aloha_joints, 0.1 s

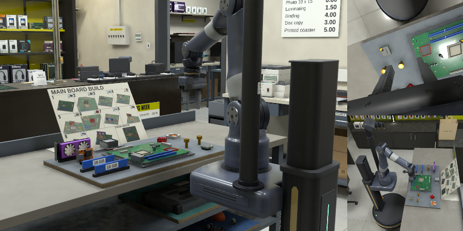R joints 18 16 97 0 67 -16, 413 -114 205, 0 1 -100, 4 100 1, 50. Torso joints 533. Base. Camera -766 1138 469, 71 -69 -17, -70 -72 0
[0.316, 0.282, 1.687, 0.006, 1.174, -0.279, 0.46, 0.533, 0.000, 0.000, 0.000]

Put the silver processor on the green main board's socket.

[0.398, 0.360, 1.719, 0.006, 1.065, -0.353, 0.46, 0.533, 0.000, 0.000, 0.000]
